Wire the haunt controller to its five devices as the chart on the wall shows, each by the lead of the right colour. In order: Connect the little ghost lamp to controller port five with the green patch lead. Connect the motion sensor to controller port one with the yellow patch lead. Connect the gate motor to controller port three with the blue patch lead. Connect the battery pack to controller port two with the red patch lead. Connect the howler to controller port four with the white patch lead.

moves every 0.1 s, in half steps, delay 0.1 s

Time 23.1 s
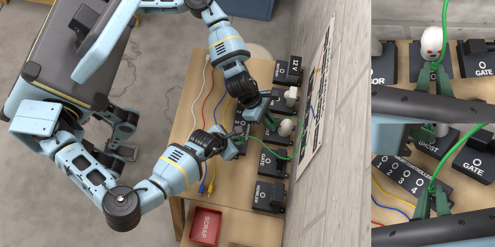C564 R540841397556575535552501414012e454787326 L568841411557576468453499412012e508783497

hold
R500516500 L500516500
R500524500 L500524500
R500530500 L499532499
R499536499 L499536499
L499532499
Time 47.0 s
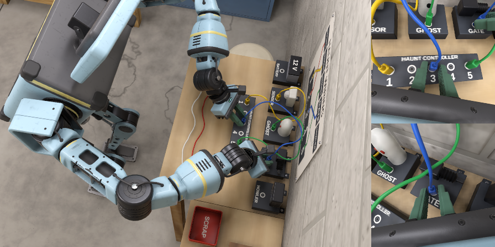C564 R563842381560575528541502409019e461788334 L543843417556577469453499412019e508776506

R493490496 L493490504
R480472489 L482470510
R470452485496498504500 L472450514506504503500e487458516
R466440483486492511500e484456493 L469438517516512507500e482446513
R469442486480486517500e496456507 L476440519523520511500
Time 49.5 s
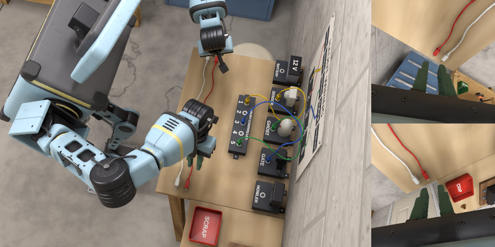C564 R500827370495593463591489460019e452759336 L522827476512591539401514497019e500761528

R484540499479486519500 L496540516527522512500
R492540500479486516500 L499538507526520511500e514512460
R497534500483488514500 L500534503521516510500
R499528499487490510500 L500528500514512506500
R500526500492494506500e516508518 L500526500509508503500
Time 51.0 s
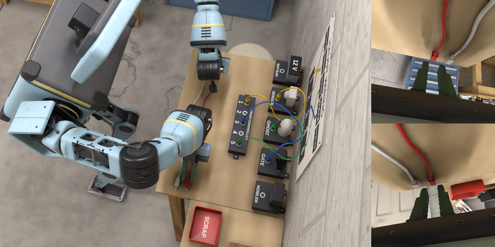C564 R496847365483568428597500476019e467769351 L523847485516567573403499523019e506771511

R499524493 L501524504
R500518497 L500518500
R500512500 L500512500
L500508500e500500494
hold
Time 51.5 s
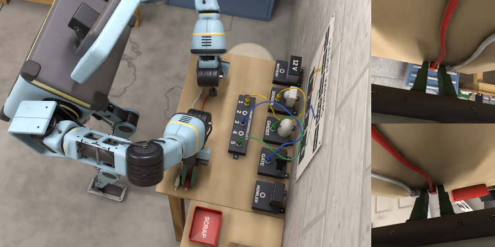C564 R495851364483565426597499476019e469772352 L523851486516564575403499522019e507774510

hold
R499504501501500501481 L500502500500500500481
hold
hold
hold
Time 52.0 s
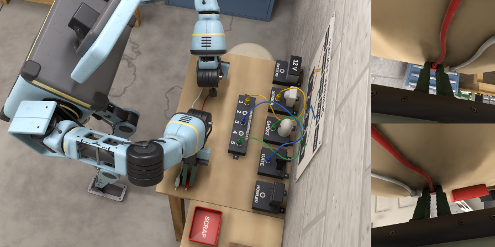C564 R495851364483565426597499476012e469772352 L523851486517564575403499522012e507774509

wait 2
R500482500504504496500e491484494 L499478501496496499500
R500458500507510490500e480466486 L499454501489492494500
R500438500511516483500e467454473 L500438500482486490500
R497434500514520477500 L500436500476482487500
R500434500517522474500 L500436500474480486500
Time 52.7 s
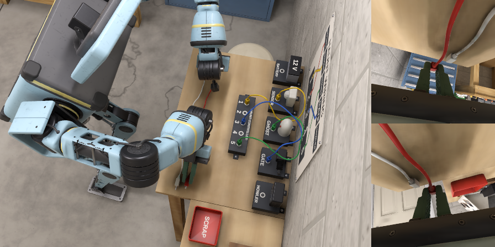C564 R495841364483572432594492468012e462763347 L523841486515571569401507514012e504766518

R501440501517522474500 L501440501474480486500
R504444507517522474500 L507442499472480486500e475468548
R510448513517522474500 L513448498472478486500e476474544
R516454521517522474500 L521454496473478485500e481482537
R524462529517522474500 L530462493473480485500
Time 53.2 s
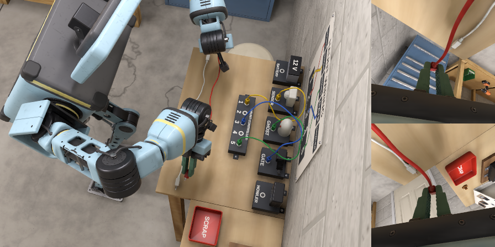C564 R497825366490585448581476446012e453755340 L525825486513585551403521491012e498758531

R534470539517522474500 L538470490474480486500
R541476549517522474500 L548476488474480486500
R549484562515522473500e523510520 L559484485473480485500
R556492569515522473500 L565492482473480485500
R560498573518522473500 L569498481473480485500
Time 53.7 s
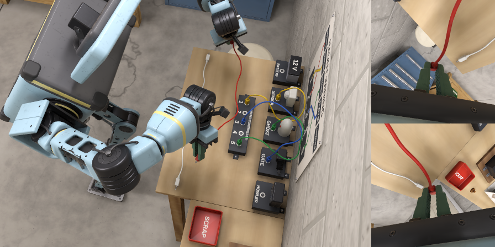C564 R506818378501592461562469428012e455755343 L536818482517593533409528468012e497759535

R560500576518522473500 L572500481473480485500e506512500
R560500576515522473500 L571500480473480485500e506510497
R562500577517522472500 L571502480473480485500e510516496
R562504577518522473500 L573506480473480482500e511520494
R562508574518520473500 L572508478473480482500e511520494
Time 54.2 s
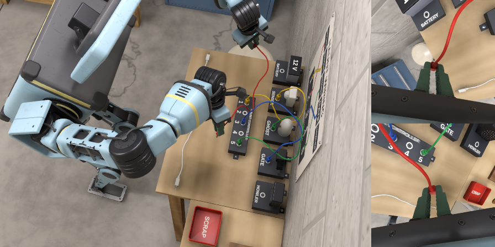C564 R523818398518595474536469412012e463757355 L555817477525596512422527444012e499763534

R560512573517520472500 L569512478473480485500e513524493
R557514570517522472500 L566516481473480485500e511524494
R550522563515522473500 L558524484472480483500
R543526553515520473500e514512537 L551526485472480483500
R534530545517520472500e510508527 L541530487473480485500
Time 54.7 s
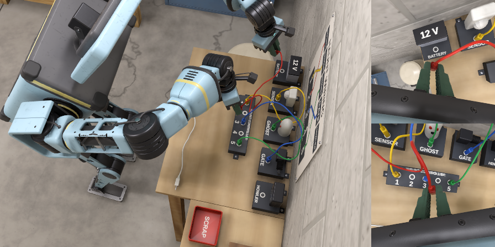C564 R539821418537591482509478403012e470761369 L574821471538592494439520423012e502769533

R526532534518522473500 L531532488473480485500
R519536524518522473500 L520536491473480485500
R511538514517520474500 L513538496473482485500
R506534508514516477500 L506534497477484486500
R501530501511514483500 L501530499482486490500
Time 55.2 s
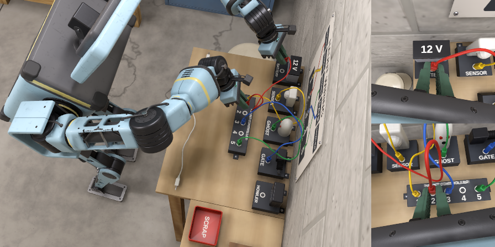C564 R546832426557581487483496402012e473765373 L582831469554581479459504409012e503778539

R500526500508510489500 L499526499487492493500
R499524499503506494500e503506506 L499524499493496496500
R500514500 L500514500e500500500
hold
R499500499501500499500
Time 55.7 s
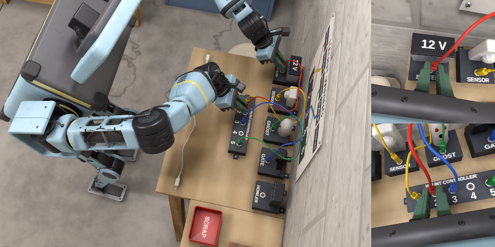C564 R546837427562577486477501403012e474767374 L582837468559577476465498407012e502780541

hold
hold
R500506500 L500506500
R500510500 L500512500501500499500
R500512500 L501512501
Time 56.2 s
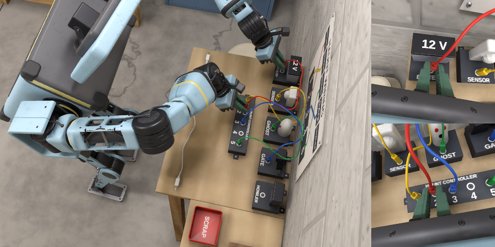C564 R546838427563577487477502403012e474767373 L582837468559577476464498407012e502780541

R500510500 L500510500
R500510500 L499510501
R500510500 L499512501
R500512500 L500514500
R500516500 L501516499
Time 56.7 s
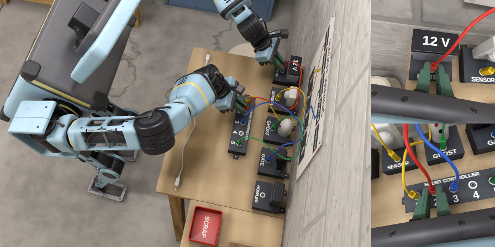C564 R546841427563576487477502403012e475769373 L582840469560577476465499406012e503782541

L501514499
hold
hold
hold
R500518500 L501518499
R500524500 L499526499
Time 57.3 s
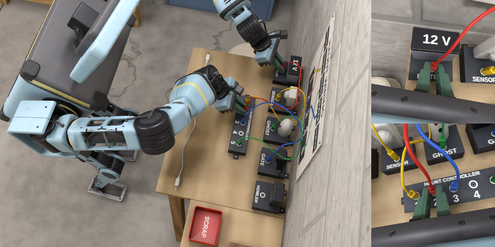C564 R546841427564576486476502403012e475770374 L582841469560576476465499406012e503782541

R500530500 L499532499
R499536501 L499538499
hold
L499528499
R500516500e500498506 L500516497
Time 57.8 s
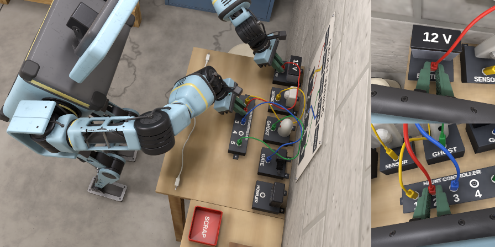C564 R546843427565575486476502403012e476771374 L582843469562575476465499406012e503784541

R500504500 L501504499
R500500500 L501502499
R500500500500500503500
hold
hold
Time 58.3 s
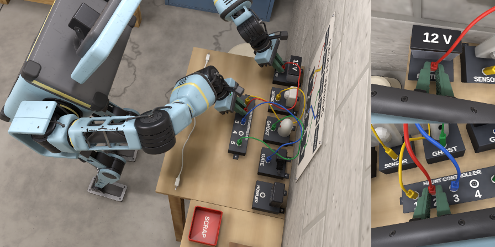C564 R546843427563576486476502403012e475770374 L582843469560577476465499406012e503783541

R500500500500500500510 L500502497500500500510
R500500500500500500507 L500502497500500500507
L500500500
hold
R493490501 L493488504e497488503
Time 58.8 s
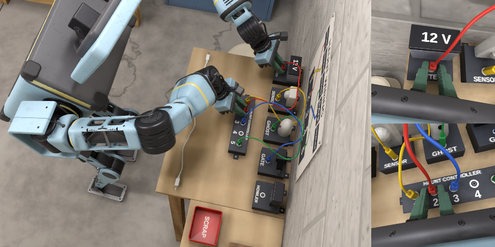C564 R546843427563576486476502403019e475770374 L582843468560577476464499407019e503783541

R477472503 L480470509e489480517
R468452505497496506500 L469452512504504504500e483472523
R468440505492486514500 L468442513514512508500e485462513
R470444499486478520500 L472444512521520513500
R476456490485476524500 L476456507523522514500
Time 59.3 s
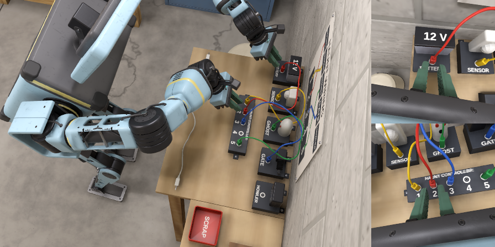C564 R540833428560579487481498402019e472763372 L576833471557579478461502408019e500777544

R479470482485476524500 L476470504526522514500
R477476475485476524500 L472474503526522514500
R473480468485476524500 L465480505524522515500
R467484462485476524500 L459482507526522514500
R460486455485476524500 L451486508526522514500
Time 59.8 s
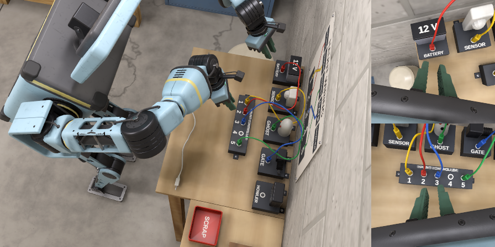C564 R533824422544589487507482402019e468758366 L568824473542590487441516421019e499770542

R454490447485476524500 L444488509524522513500e491476497
R450492442485476524500 L438492509523522514500e490476499
R447496440485476524500 L435496509524522515500e491480497
R447498437485476524500e476492459 L434498511526524514500e496490499
R449498438485476524500e477492463 L434500511526522514500e501504501
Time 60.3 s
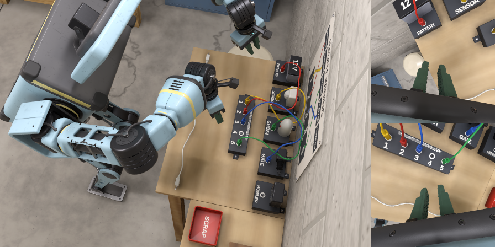C564 R520822408526595483535474410019e463757355 L552821475529596501423524441019e497764541

R447500440483476526500e481506459 L434500511524522515500
R446502438483476526500e485520455 L434502511524522515500
R446502438485476524500e483518458 L434502508526522514500
R447504440485476524500e478508465 L434504508526522514500
R450508442485476524500e480504472 L438508509523522514500
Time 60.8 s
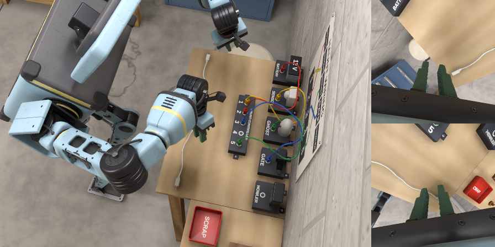C564 R503822389508596472564473428019e455759341 L532822479518596521408524469019e496762540

R454512447485476524500 L444514509523522514500
R460518452485476524500 L448518508526522514500
R466524458483476526500 L455524506526522514500
R470528465482476524500 L465528505524522515500
R476532473483476523500e510506507 L470532505524522515500
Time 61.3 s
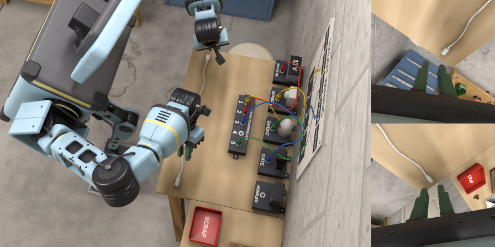C564 R493826377496592460582481447019e453761336 L518826481513592538402518492019e498761535

R483534480485476524500e514500517 L477534503524524513500e514500457
R490536487485476524500e523506522 L484536502524524513500e511498452
R493536493487478521500e526514522 L492536500521520513500e514506455
R497532497489482517500 L497532500518516510500
R500526500492486511500 L500528500513512507500
